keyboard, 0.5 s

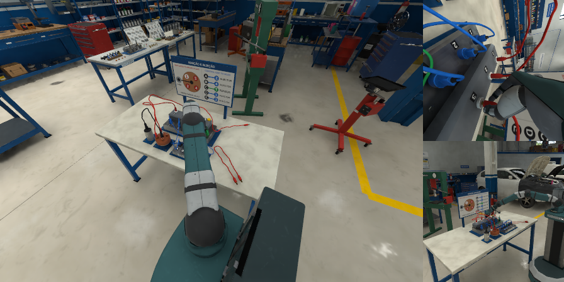R -134 683 942, 40 80 45, -74 0 67, 3, tips 16 34 125, 16 60 126, 7 44 68. Base. Head -61 46. Camera 1626, 0 72 69, 100 0 0

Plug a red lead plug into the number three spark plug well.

> a1 z8 thumb -1 -10 1 index -2 10 1
